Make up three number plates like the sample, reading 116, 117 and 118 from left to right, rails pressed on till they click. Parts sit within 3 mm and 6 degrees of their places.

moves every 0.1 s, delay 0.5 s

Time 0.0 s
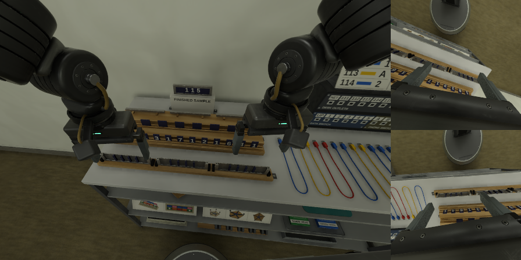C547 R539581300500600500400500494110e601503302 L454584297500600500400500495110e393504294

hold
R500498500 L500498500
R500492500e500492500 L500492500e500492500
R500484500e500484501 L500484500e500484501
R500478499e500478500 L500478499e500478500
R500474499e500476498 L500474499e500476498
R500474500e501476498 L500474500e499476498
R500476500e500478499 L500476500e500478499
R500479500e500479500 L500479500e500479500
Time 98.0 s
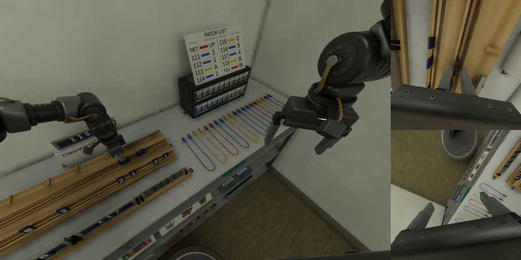C547 R561581302500600500403500524110e619498284 L414655344500600500443500582022e378559303

L500505500
hold
hold
L500500500500500500478
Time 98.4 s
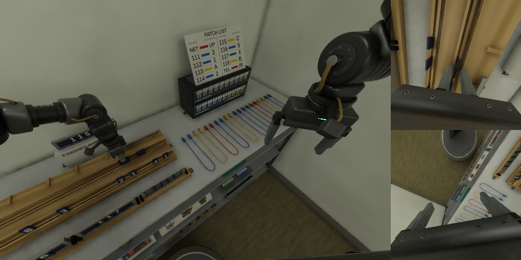C547 R561581302500600500403500524110e620498284 L414658344500600500443500582022e379560303

hold
hold
hold
hold
hold
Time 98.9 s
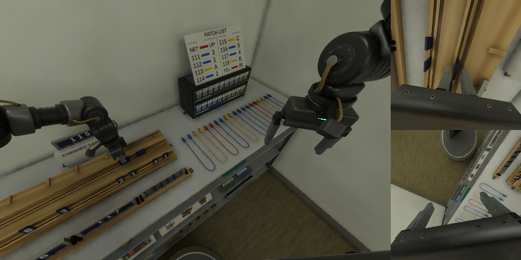C547 R561581302500600500403500524110e620498284 L414659344500600500443500582022e379561303

L500492499
L502484498
L508477492
L516474484
L526481475
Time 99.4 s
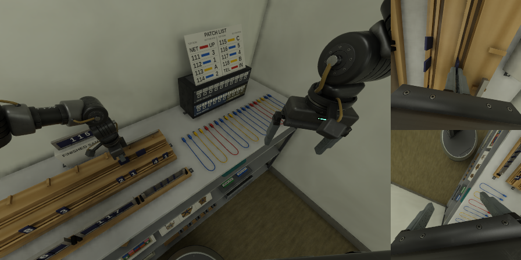C547 R561581302500600500403500524110e619498284 L414659344500600500443500582004e379561303

L534493468e506495505
L538500464499501500500
L538502464e516497511
L538503463499500500500e522494514
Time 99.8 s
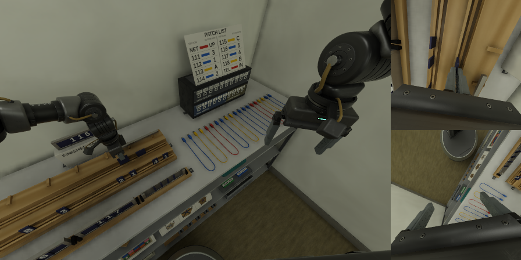C547 R561581302500600500403500524110e620498284 L417652341500600501443499582004e378556302

L537502464
L534502467
L530503471
L520506480
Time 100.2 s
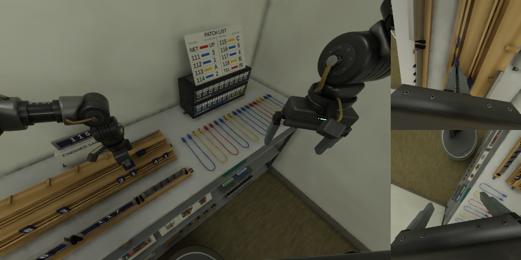C547 R561581302500600500403500524110e619498284 L431649328500600501444499583004e382555305

L510507490
L503506497
hold
L500501500
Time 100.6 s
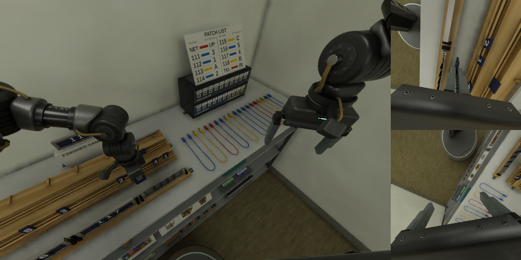C547 R561581302500600500403500524110e619498284 L446650313500600500444499583004e393556311

hold
hold
hold
L500502500
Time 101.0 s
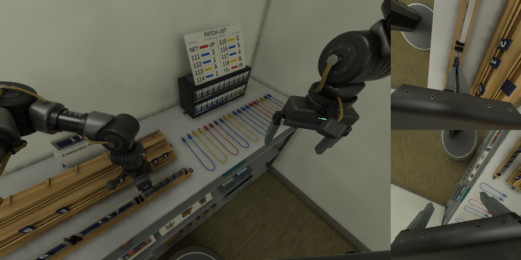C547 R561581302500600500403500524110e619498284 L450652309500600500444500583004e395558312

L500505501
L500508501
L500511500
L500518499
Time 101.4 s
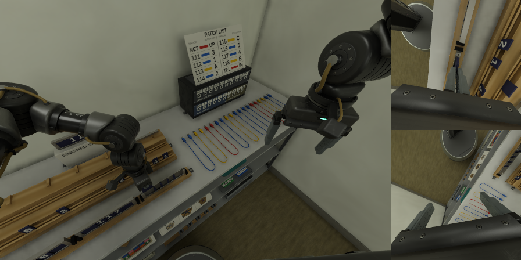C547 R561581302500600500403500524110e619498284 L450652309500600500444500583004e395558313

L500522500
L500518500
L499511500
L500506500e500502500
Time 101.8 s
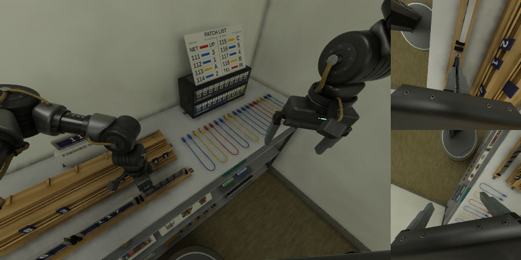C547 R561581302500600500403500524110e620498284 L450655309500600500444500583004e396561313

Le502498501
hold
hold
L500500500500500500518
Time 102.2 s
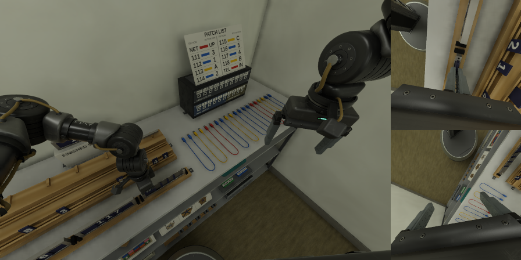C547 R561581302500600500403500524110e620498284 L450663309500600500444500583004e396567312

hold
hold
hold
L500498500
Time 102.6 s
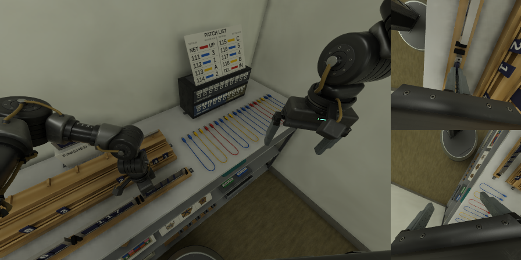C547 R561581302500600500403500524110e619499284 L450664309500600500444500583004e396567312

L499492500
L497486502
L487484511
L476485522
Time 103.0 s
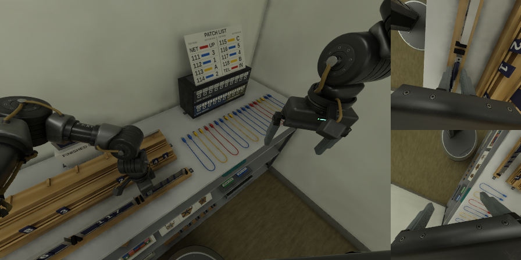C547 R561581302500600500403500524110e619499284 L450664309500600500444500583022e397567312

L467490530
L463497533
L464501531
L470503527
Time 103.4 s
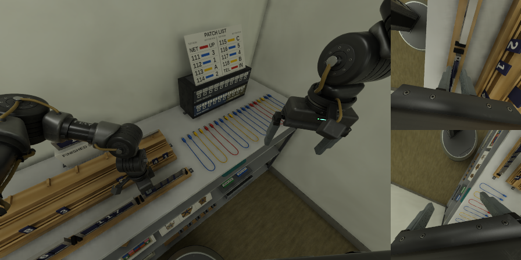C547 R561581302500600500403500524110e619499284 L449660310500600500444500583022e394563311

L480505519
L489506510
L496505504
hold
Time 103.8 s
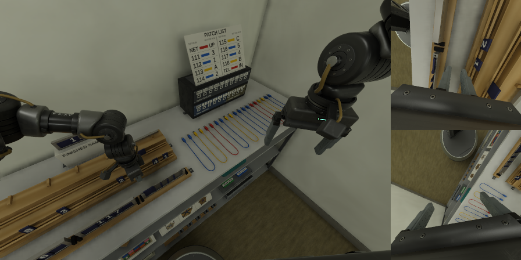C547 R561581302500600500403500524110e620499284 L435657323500600500444500583022e383560306

hold
hold
L500504500e503500502
L500508500
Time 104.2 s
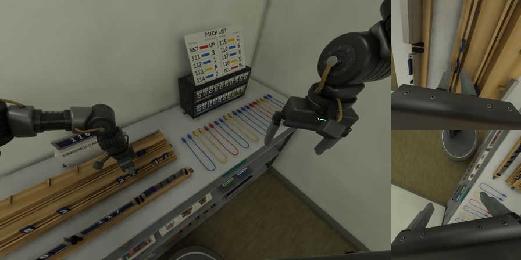C547 R561581302500600500403500524110e619499284 L427659330500600500444500583022e381561305

L500510500
L500509499
L500505500
hold
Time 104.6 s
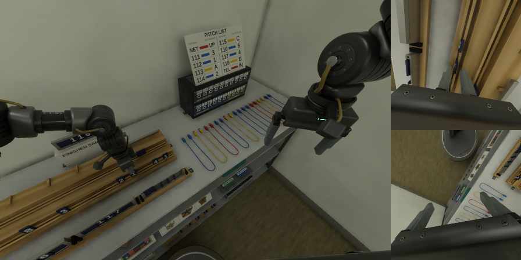C547 R561582302500600500403500524110e620499284 L427660330500600500444500583022e381561305

hold
L500500499500500500478
hold
hold
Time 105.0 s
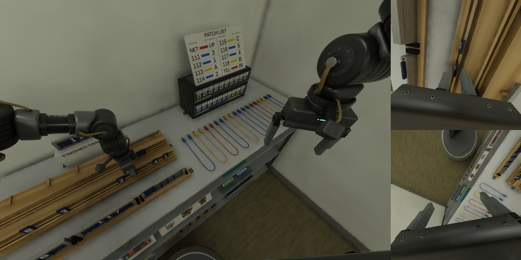C547 R561582302500600500403500524110e619499284 L427664330500600500444500583022e382563305

hold
hold
hold
hold
hold
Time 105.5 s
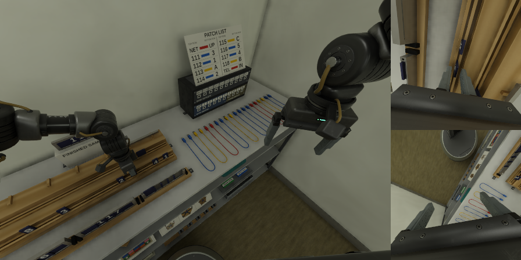C547 R561582302500600500403500524110e619499284 L427664330500600500444500583007e382563305

L500493500
L501484500
L505474497
L512468494
L526474488
L538486482e523490515
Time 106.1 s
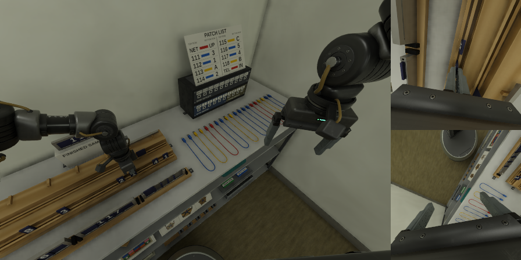C547 R561582302500600500403500524110e619499284 L427663330500600500444500583004e382563305

L545494479
L545499479
L542502480
L535503482
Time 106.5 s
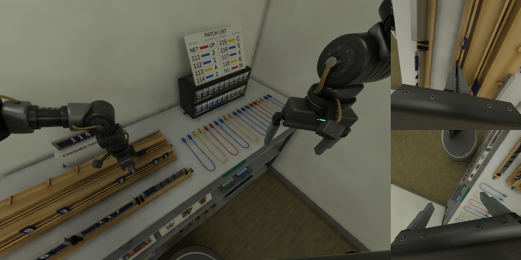C547 R561582302500600500403500524110e620499284 L433652327500600500444500583004e383556306

L523505488
L512507494
L504506497
hold
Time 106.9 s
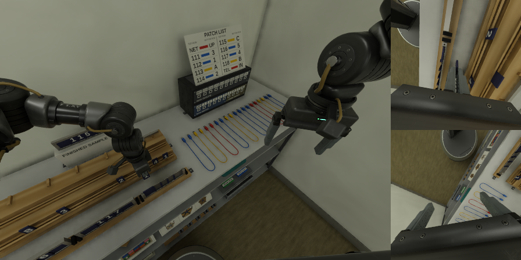C547 R560581302500600500403500524110e619498284 L451650318499600500444500583004e397556313

hold
L500500500
hold
hold
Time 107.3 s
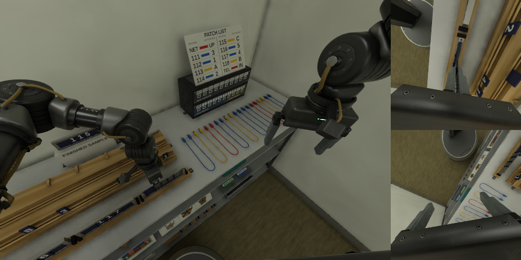C547 R561581302500600500403500524110e619499284 L458653315500600500444500583004e403559316

L501502501
L501505501
L500508500
L500512500
L500518500
L499522500
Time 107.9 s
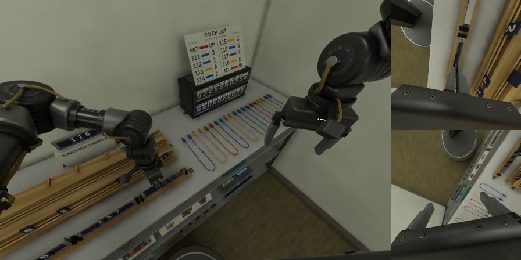C547 R561581302500600500403500524110e619499284 L458653315500600500444500583004e404559316

L500518500e503510500
L500512500
hold
hold
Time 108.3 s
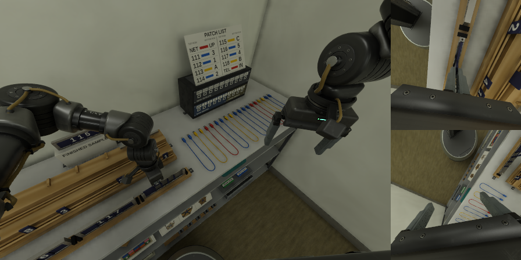C547 R561581302500600500403500524110e619499284 L459657315500600500444500583004e404564316

L500500500
hold
L500500500500500500518
hold
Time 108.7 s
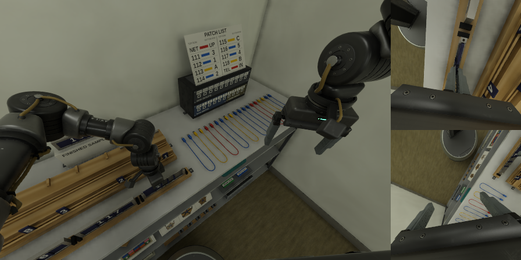C547 R561581302500600500403500524110e619498284 L458664315500600500444500583004e405567315

hold
hold
L500499500
L500493500
L500487503
